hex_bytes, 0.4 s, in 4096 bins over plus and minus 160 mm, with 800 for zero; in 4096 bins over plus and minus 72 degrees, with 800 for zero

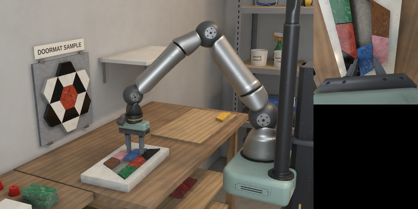R -95 592 1423, 0 100 0, -91 0 42, 44. Camera 1490, -1 28 96, 100 2 0

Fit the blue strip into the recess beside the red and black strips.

7FE7FE80C7FF80580570B
